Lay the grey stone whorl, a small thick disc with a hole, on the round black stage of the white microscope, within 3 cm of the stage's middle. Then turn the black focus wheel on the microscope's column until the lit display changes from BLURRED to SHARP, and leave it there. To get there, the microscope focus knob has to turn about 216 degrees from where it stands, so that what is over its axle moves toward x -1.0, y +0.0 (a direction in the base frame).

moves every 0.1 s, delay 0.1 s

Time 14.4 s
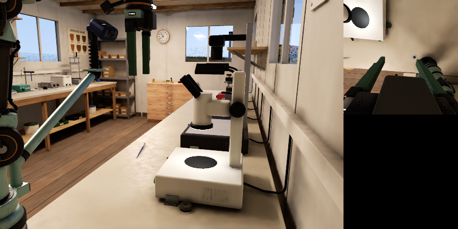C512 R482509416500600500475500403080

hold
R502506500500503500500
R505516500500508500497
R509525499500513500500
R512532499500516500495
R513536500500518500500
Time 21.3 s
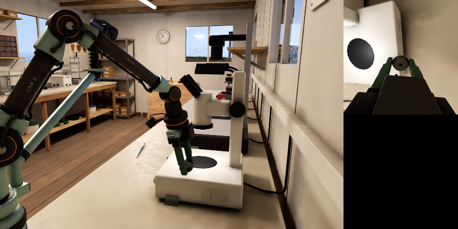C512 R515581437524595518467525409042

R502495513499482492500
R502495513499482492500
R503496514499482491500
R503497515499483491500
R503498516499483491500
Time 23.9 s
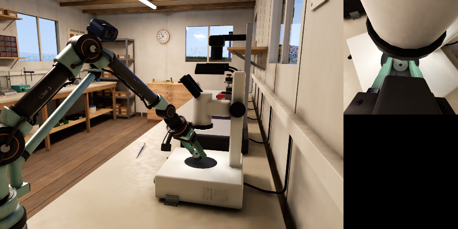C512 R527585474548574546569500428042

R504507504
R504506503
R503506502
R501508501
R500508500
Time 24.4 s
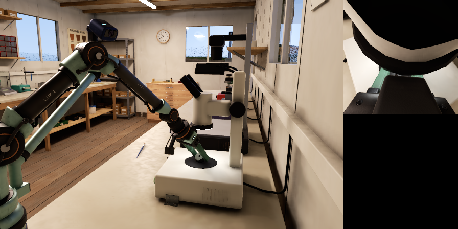C512 R529587476549574547569500428042

R500508500499500501524
hold
hold
R500501499
hold
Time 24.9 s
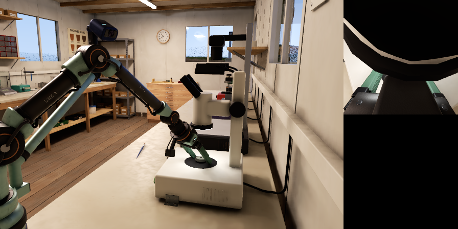C512 R530589476548574546569500428066

hold
R494495491499499499500
R488487481497497498500
R491476473495496496500
R497469469493494495500
R504463469492493494500
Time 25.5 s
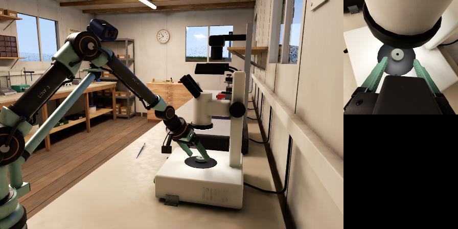C512 R526581466549575545573492432066

R510460471491493494503
R515459473490493494500
R519459475490493494500
R522458478490492494500
R523457481489491494500
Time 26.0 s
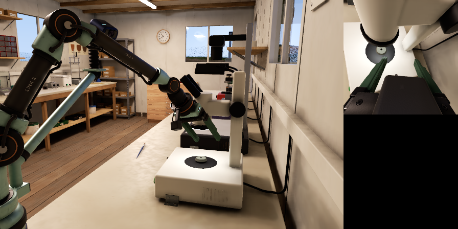C512 R534559453552576538579473446069

R524457485489490494500
R525457490490490495500
R525458497490490495503
R522461503491489495500
R518468509492490496500
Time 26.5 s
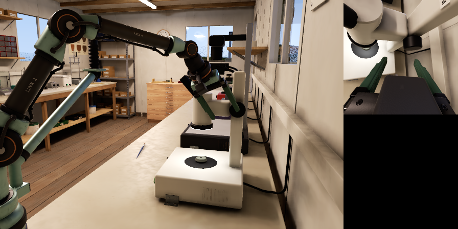C512 R546537449553578534584457468069

R513476512495492497500
R506487509497495498500
R502495504
hold
hold
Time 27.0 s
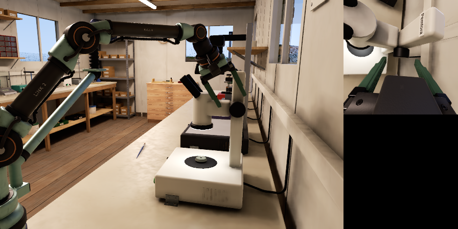C512 R549531452552579534586453477072

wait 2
R505507503
R511515506
R513519508
R512517507
R510514506
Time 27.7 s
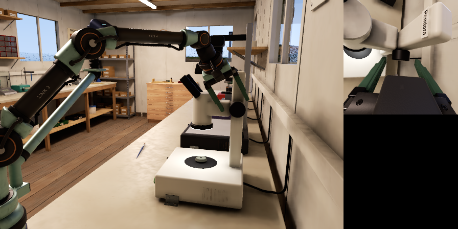C512 R553537455552579534585453477072

R507510504500500500460
R504505503500500500460
R502502501500500500460
R502500501501500499460
R502500501501500499490
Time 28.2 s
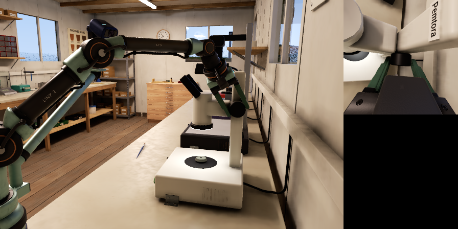C512 R555540456552579534586454477052

R502500501500500499490
R502500501500500500490
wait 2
R502500501502498493500
R502500501504496487500
R503499501505494482500
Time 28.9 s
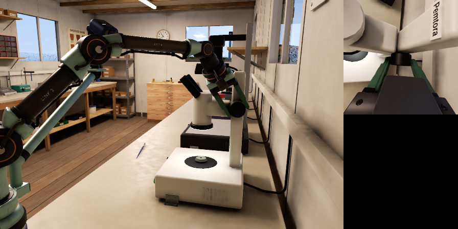C512 R555540456557573537582447478052

R502499501504494481500
R502499501503494481500
R502499501502494481500
R502499501501494480500
R502499501499494480500
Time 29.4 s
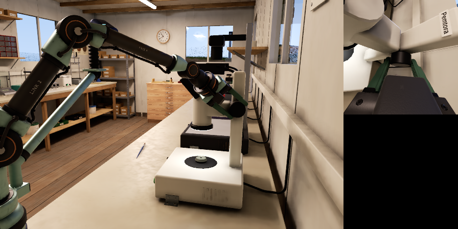C512 R556540457573548548562423483052

R502499501498494481500
R502499501497495481500
R502499501497495480500
R502499501496496480500
R502499501496497481500
